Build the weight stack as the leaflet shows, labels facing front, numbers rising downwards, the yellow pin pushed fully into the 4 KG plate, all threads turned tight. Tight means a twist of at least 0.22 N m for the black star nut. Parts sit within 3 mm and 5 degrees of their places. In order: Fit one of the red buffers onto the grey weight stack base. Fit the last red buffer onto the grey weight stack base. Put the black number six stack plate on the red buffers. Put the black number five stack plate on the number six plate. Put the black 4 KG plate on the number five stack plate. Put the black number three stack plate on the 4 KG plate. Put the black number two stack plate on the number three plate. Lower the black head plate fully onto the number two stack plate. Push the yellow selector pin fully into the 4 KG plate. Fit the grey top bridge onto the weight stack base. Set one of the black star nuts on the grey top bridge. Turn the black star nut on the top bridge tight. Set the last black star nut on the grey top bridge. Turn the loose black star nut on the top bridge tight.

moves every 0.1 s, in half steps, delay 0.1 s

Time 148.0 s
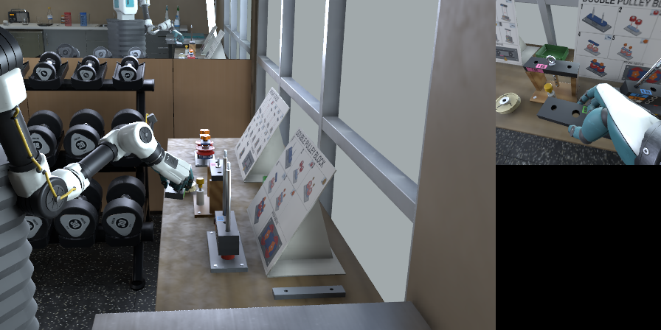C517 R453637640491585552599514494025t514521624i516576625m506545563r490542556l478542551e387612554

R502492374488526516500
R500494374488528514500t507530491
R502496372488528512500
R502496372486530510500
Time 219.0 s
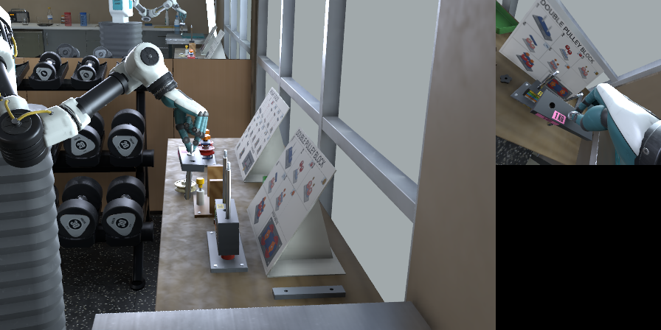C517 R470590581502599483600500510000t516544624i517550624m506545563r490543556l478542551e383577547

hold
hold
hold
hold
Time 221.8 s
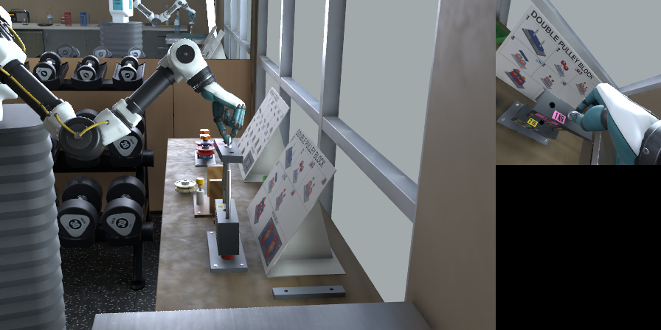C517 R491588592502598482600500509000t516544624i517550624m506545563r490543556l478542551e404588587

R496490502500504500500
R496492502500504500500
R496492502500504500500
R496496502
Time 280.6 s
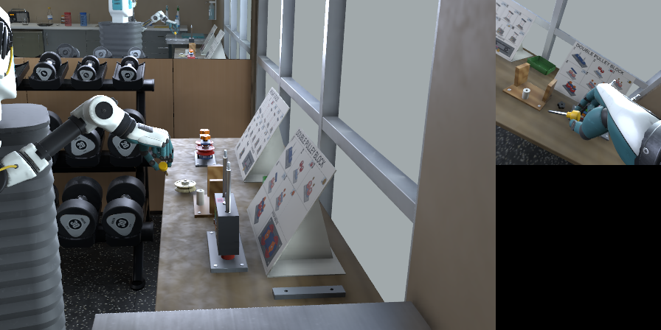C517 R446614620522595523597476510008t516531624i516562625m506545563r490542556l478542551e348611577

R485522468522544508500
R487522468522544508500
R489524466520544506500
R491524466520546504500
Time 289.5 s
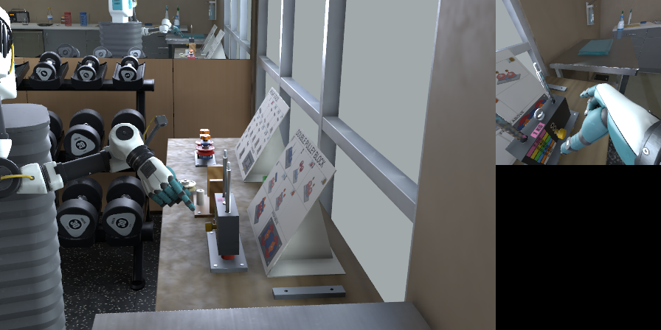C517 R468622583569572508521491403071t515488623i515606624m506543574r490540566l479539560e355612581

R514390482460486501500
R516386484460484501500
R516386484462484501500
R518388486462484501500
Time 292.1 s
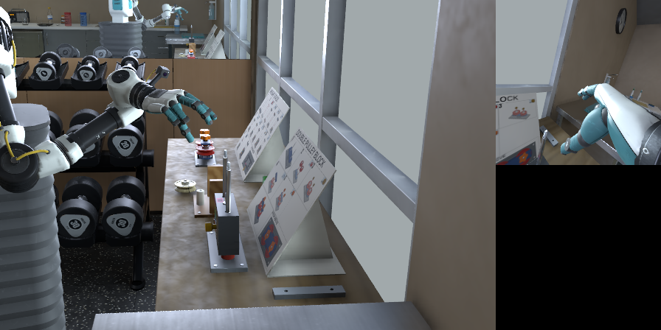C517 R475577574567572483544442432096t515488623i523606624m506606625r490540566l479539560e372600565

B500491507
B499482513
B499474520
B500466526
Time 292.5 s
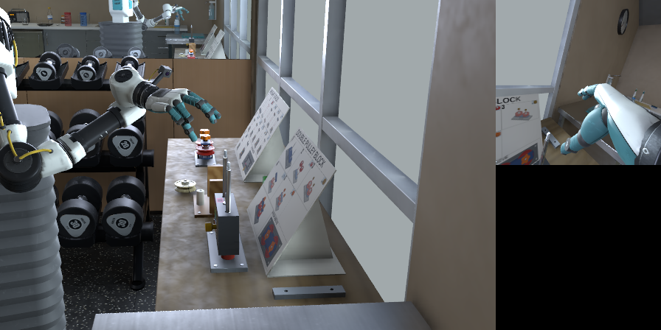C517 R478577574568572484546442433096t515488623i523606624m506606625r490540566l479539560e375600562

B500460531
B500455534
B500453536
B500452537
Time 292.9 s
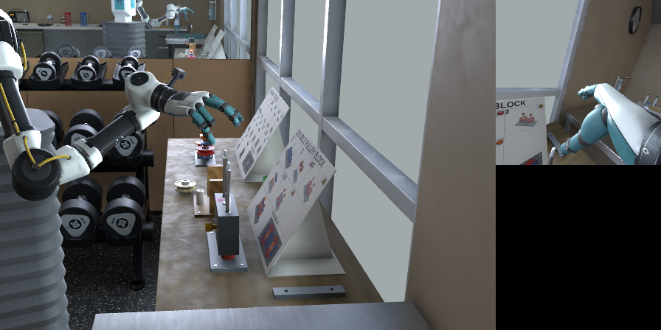C517 R491578571569572490552442437096t515488623i523606624m506606625r490540566l479539560e388599552

B500453536
B500457533
B500461530
B499468525
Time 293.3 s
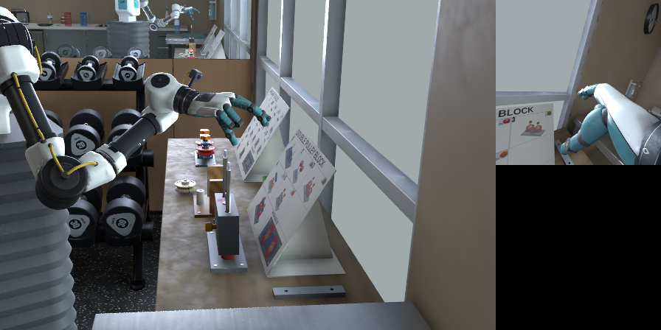C517 R505577571570572497558442442096t515488623i523606624m506606625r490540566l479539560e404600542

B499476519
B500484512
B500493506
B499495504
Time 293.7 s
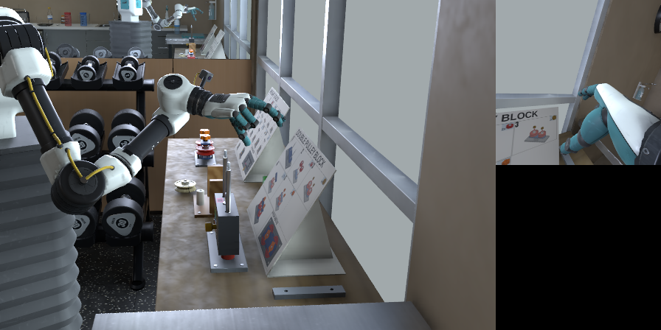C517 R511577571570572501560442445096t515488623i523606624m506606625r490540566l479539560e414601538

B497491507
B495483513
B493476519
B492470524
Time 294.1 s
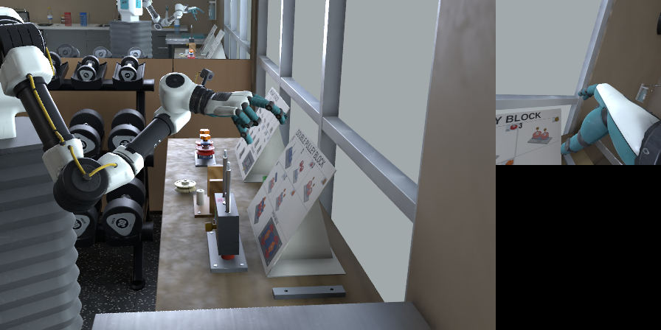C517 R513577573570572502562442447096t515488623i523606624m506606625r490540566l479539560e417600535

B491465528
B489461531
B489458533
B489458534
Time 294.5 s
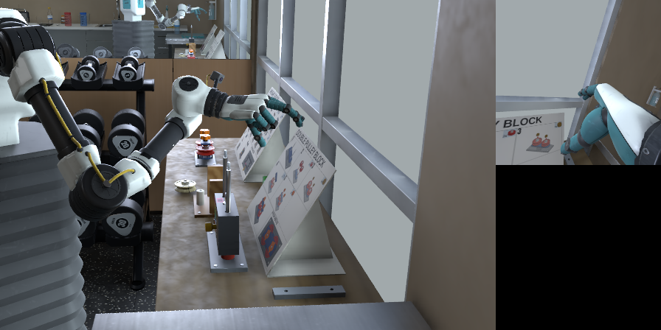C517 R522578571569572508566442452096t515488623i523606624m506606625r490540566l479539560e427600526

B489458533
B489460532
B490463529
B491468526
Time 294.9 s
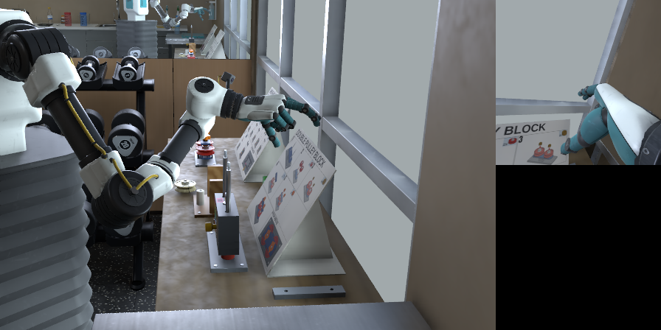C517 R530577571568572515570442459096t515488623i523606624m506606625r490540566l479539560e441600518

B492473521
B494479517
B496486511
hold
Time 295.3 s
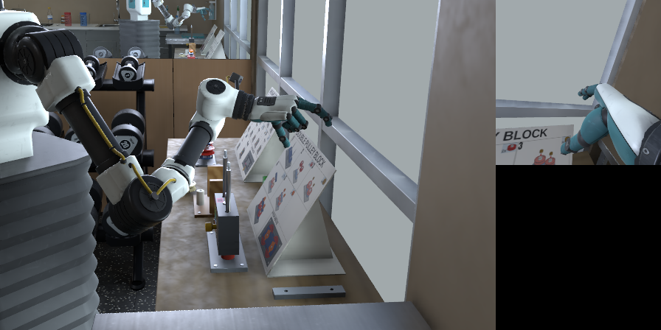C517 R536577571567572519572442463096t515488623i523606624m506606625r490540566l479539560e450600514

hold
hold
hold
hold
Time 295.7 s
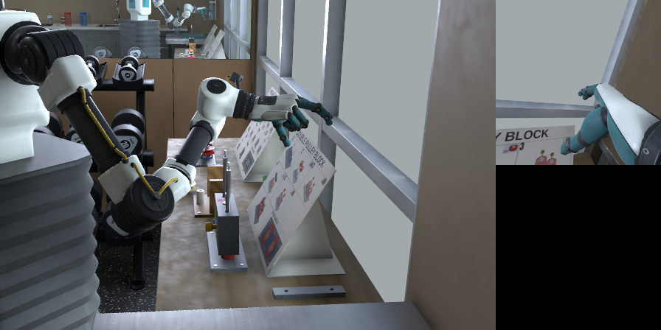C517 R536577572567572519572442463096t515488623i523606624m506606625r490540566l479539560e452600514

hold
hold
hold
hold
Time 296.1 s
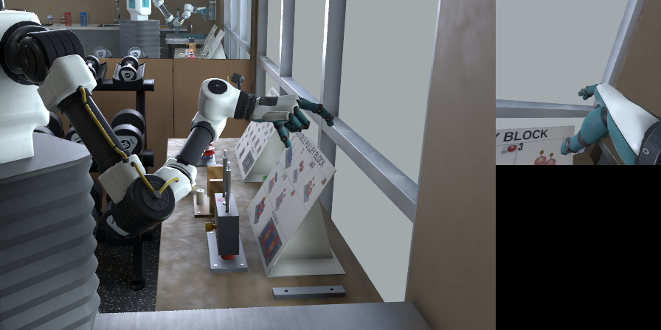C517 R536577572567572519573442463096t515488623i523606624m506606625r490540566l479539560e452600513

hold
hold
R498496502
Rt500502501i500498501m500498500
R496504502496496504500t500518502i500483502m500487501
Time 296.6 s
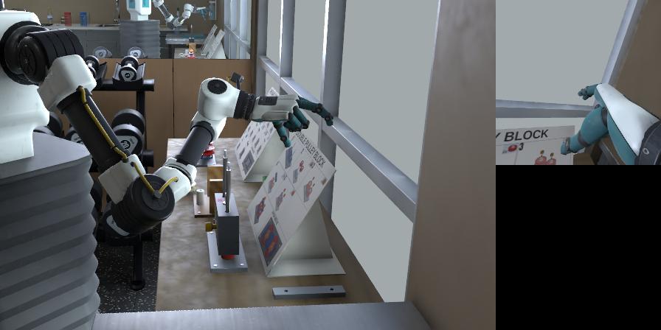C517 R536577572567572519573442463096t515488623i523606624m506606625r490540566l479539560e452600513

R492518500490492510500t500517501i500484501m500487500
R486532496482486516500t500513500i500488500m500488500
R482540494478482522500t500509500i500491500m500488500
R478544494476478524500t500507500i500495500m500490500
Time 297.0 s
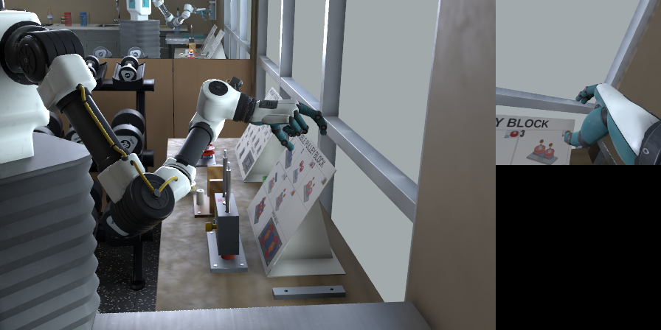C517 R535582571561578517579445472070t515505624i523589625m506591625r490540566l479539560e452599509

R476546496473478525500i500496500m500495500
R474546495471476525500t500501500i500501500
R472544495471476525500t500506500i500497500m500497500r500500499l500500499
R470542495472476523500t500499500i501500500m500499500r500501500l500501500
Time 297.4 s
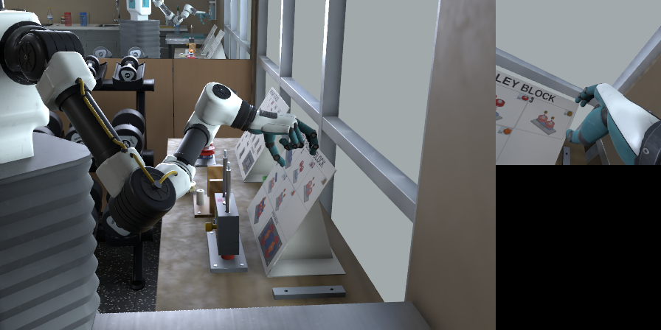C517 R530592569545589510589456494059t515511625i523585626m506584625r490540566l479539560e454593500

R470542495474476523500t500506500i500497500m500497500r500500499l500500499
R470542493474476523500t500498500i500499500m501500500r500500501l500500501
R470540491472476523500
R468538491472474523500m500501500
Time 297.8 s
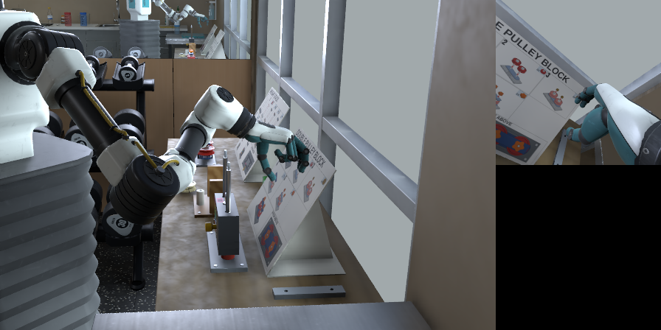C517 R524601567530596499594471515053t515514625i523582626m507582625r490540566l479539560e457585492

R470536491472474523500
R470534487474474523500
R472534487474474523500
R472532485474474523500
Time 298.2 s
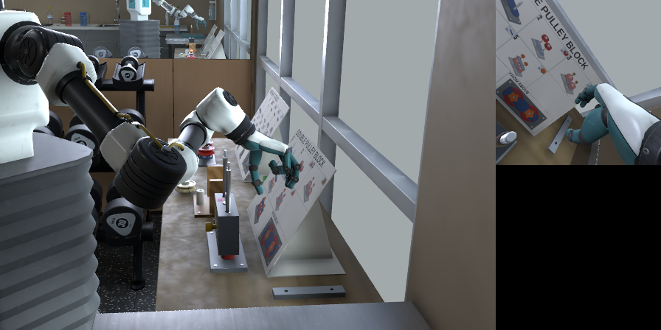C517 R518608563516598485593490535056t515512625i523582626m506582625r490540567l479539560e461575486

R474532485474474523500
R476530484474474523500e524440492
R478528482474472523500e522446496
R482526480476472524500e516466500
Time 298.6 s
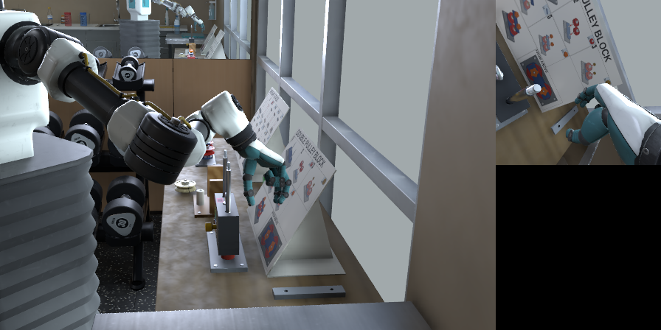C517 R513615559505595470585512551056t515512625i523582626m506582625r490540567l479539560e465563483

R484524478475472526500e510480502
R488522476477472526500
R493520474479472526500
R499518472481470526500e508488504
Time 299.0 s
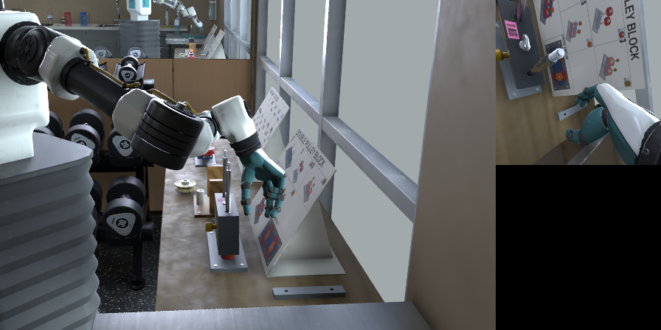C517 R510620553497589455570534562056t515512625i523582626m506582625r490540567l479539560e468557483

R507514468483470526500e514472506
R513512468487468528500e524434510
R523508464489468526500e524438508
R531506467495468526500e510480506
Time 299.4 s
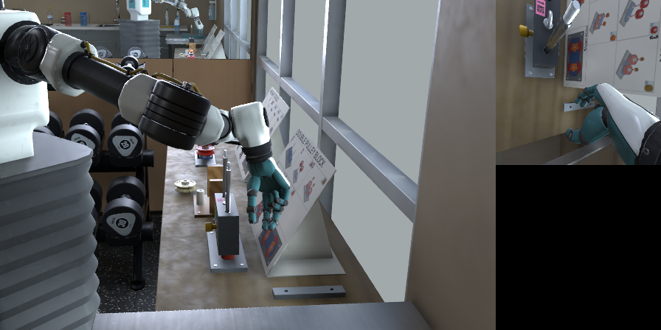C517 R511623546492583444549552570056t515512625i523582626m506582625r490540567l479539560e471549484

R541506467503470526500e496528502
R547506467509470526500e494542504
R551504471516470522500e494544508
R552506475522472516500e498536510
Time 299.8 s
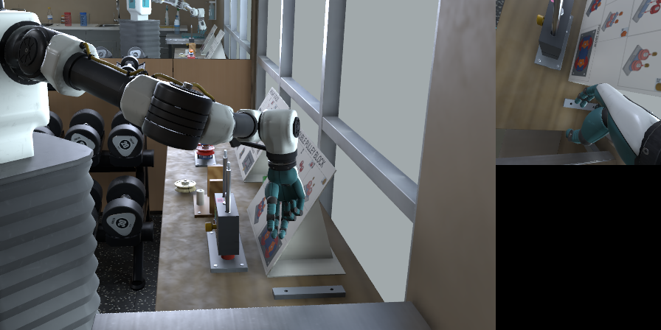C517 R519624539489583445524556579056t515512625i523582626m506582625r490540567l479539560e472550485

R554506479526474511500
R552512481532476507500
R550518485536476505500
R546526489538478501500
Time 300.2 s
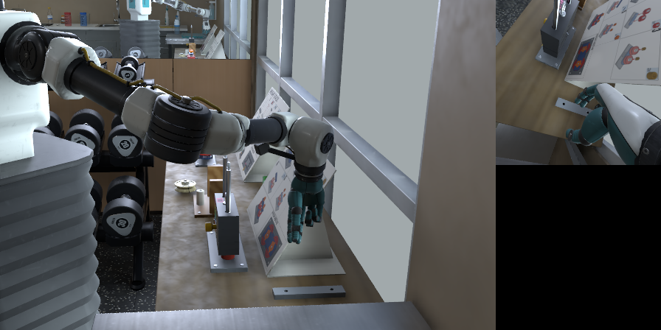C517 R530627536491591459506541591056t515512625i523582626m506582625r490540567l479539560e472556487

R542532495538480497500
R536538501538482495500
R528546509538484493500
R518552514536486493500
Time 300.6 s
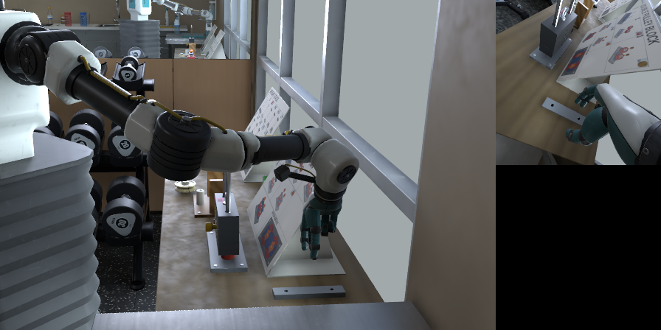C517 R538634536495598483494517598056t515512625i523582626m506582625r490540567l479539560e472564492

R508552516528490493500
R502536514516494494500
R498516508
R496500504502500498500
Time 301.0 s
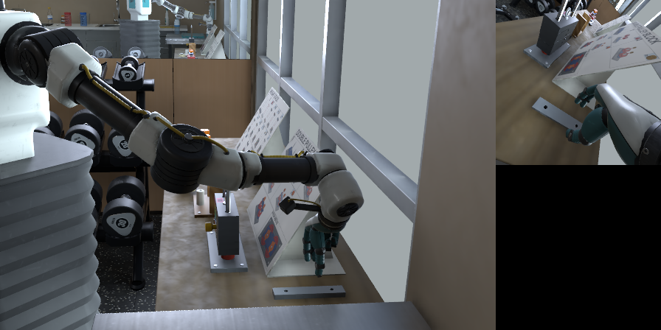C517 R541644539500600500488500599056t515512625i523582626m506582625r490540567l479539560e472573500

R496496500
R496496500500500500500
hold
hold
